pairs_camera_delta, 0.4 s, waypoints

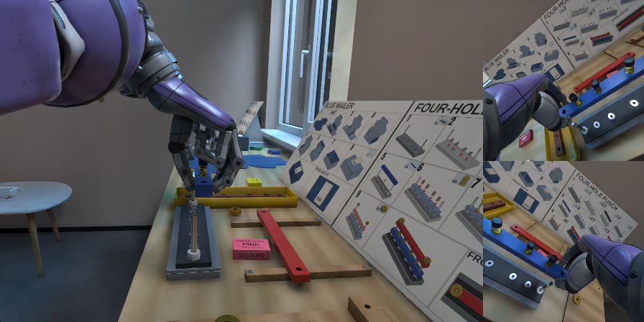R -51 28 414, -2 98 19, 99 -1 16, 18, tips 15 29 124, 23 63 125, 6 63 125, -11 43 56. L -87 -15 632, -2 98 19, -99 0 -15, 18, tips 15 -31 124, 23 -64 125, 6 -64 125, -10 -43 56. Base. Camera 247, 4 -98 -19

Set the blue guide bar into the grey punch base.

R: position x=-15 y=+10 z=+3 rotation rx=+0.1 ry=+0.4 rz=+0.8 grip=-14 thumb thumb_x=+2 thumb_y=+26 thumb_z=-10 index index_x=-1 index_y=-14 index_z=-5 middle middle_x=-1 middle_y=-12 middle_z=-5 ring ring_x=+0 ring_y=+0 ring_z=+0 | L: position x=-15 y=+9 z=+3 rotation rx=+0.3 ry=+0.6 rz=+0.7 grip=-14 thumb thumb_x=+3 thumb_y=-27 thumb_z=-10 index index_x=-1 index_y=+12 index_z=-4 middle middle_x=+0 middle_y=+14 middle_z=-6 ring ring_x=+0 ring_y=+0 ring_z=+0 | base forward=+0 left=+0 turn_left=+0.0
